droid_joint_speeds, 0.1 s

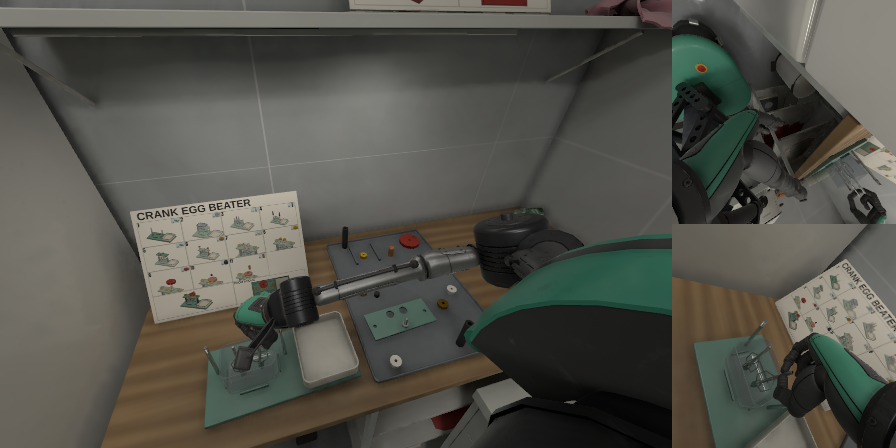R joints 55 52 -85 117 25 -52 57, 425 -88 973, 6 2 -100, 91 42 7, 0, tips 19 36 106, 20 52 108, 7 45 62, -10 43 55, -22 42 51. L joints -24 19 12 78 96 -72 61, 275 231 834, 37 -91 18, -12 15 98, 96, tips 15 12 123, 21 -106 124, 4 -106 125, -13 -107 122, -28 -104 102. Torso joints 427. Base. Head -34 36. Camera 74 -49 1502, 67 -45 -59, -56 -83 0

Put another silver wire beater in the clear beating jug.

[-0.06, -0.14, -0.05, 0.02, -0.34, -0.25, 0.09, 1.00, 0.000, 0.000, 0.000, 0.000, 0.000, 0.000, 0.000, 0.000, 0.000, 0.000, 0.000, 0.000, 0.000, 0.000, 0.000, 0.00, 0.00, 0.00, -0.01, 0.00, 0.00, 0.00, 0.00, 0.000, 0.000, 0.000, 0.000, 0.000, 0.000, 0.000, 0.000, 0.000, 0.000, 0.000, 0.000, 0.000, 0.000, 0.000, 0.000, 0.000, 0.000, 0.00, 0.00, 0.00]
